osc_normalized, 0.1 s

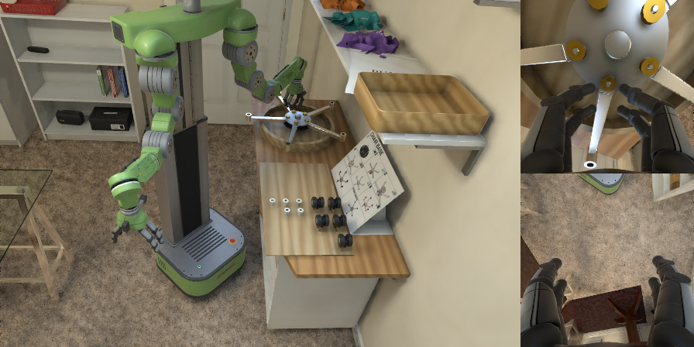R 325 -511 976, 0 0 -100, 86 52 0, 126, tips 18 -74 147, 18 74 147, -18 74 147, -18 -74 147. L 35 699 894, 0 0 -100, -28 -96 0, 33, tips 19 24 147, 18 -25 147, -18 -24 147, -18 24 146. Base. Camera 1109 -855 1978, -48 59 -65, 73 68 7

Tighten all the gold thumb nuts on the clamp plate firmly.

[0.000, 0.000, 0.000, 0.000, 0.000, 0.000, -1.00, 0.000, 0.000, 0.000, 0.000, 0.000, 0.000, 0.000, 0.000, 0.000, 0.000, 0.000, 0.000, 0.002, -0.001, -0.022, 0.004, 0.000, -0.071, 0.49, 0.000, 0.000, 0.000, 0.000, 0.000, 0.000, 0.000, 0.000, 0.000, 0.000, 0.000, 0.000, 0.000, 0.000, 0.000]
